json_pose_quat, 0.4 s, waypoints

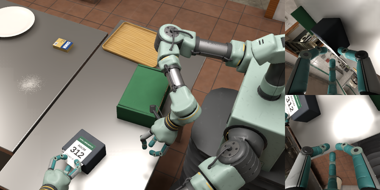R 327 177 998, 37 23 -90, -80 -41 -44, 18, tips 0 -17 146, 15 9 146, -15 9 146. L 564 339 965, 17 -89 -43, 9 44 -89, 32, tips 0 24 146, 21 -12 147, -21 -12 146. Base. Camera 123 755 2019, 25 -59 -77, -91 -42 3
{"right": {"position": [0.327, 0.177, 0.998], "rotation": [0.202, -0.835, 0.502, -0.103], "gripper": 0.018, "thumb": [0.000, -0.017, 0.146], "index": [0.015, 0.009, 0.146], "middle": [-0.015, 0.009, 0.146]}, "left": {"position": [0.564, 0.339, 0.965], "rotation": [0.096, -0.005, 0.844, -0.527], "gripper": 0.032, "thumb": [0.000, 0.024, 0.146], "index": [0.021, -0.012, 0.147], "middle": [-0.021, -0.012, 0.146]}, "base": [0.000, 0.000, 0.000]}

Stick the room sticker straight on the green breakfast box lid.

{"right": {"middle": [-0.015, 0.008, 0.146]}, "left": {"position": [0.564, 0.332, 0.965], "rotation": [0.096, -0.005, 0.844, -0.528], "thumb": [0.000, 0.024, 0.147], "middle": [-0.021, -0.012, 0.147]}}
